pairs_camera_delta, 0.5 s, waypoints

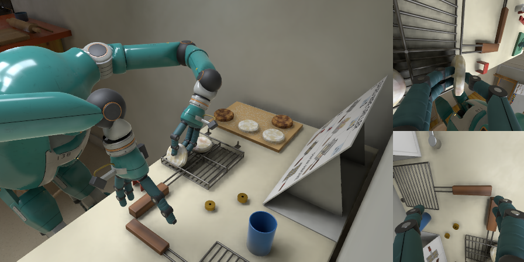R -108 163 644, 24 87 43, -75 -11 65, 126, tips 0 -75 146, 12 74 147, -12 74 147. L -56 63 906, -41 91 2, -49 -20 -85, 12, tips 0 16 145, 12 -13 146, -12 -14 146. Base. Camera 608, 0 -83 -56

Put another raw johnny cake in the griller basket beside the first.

R: thumb thumb_x=+0 thumb_y=+0 thumb_z=+0 index index_x=+0 index_y=+0 index_z=+0 middle middle_x=+0 middle_y=+0 middle_z=+0 | L: position x=+10 y=-20 z=+1 rotation rx=+3.7 ry=+1.8 rz=-2.9 grip=+17 thumb thumb_x=+0 thumb_y=+8 thumb_z=+0 index index_x=+0 index_y=-9 index_z=+0 middle middle_x=+0 middle_y=-9 middle_z=+0 | base forward=+0 left=+0 turn_left=+0.0
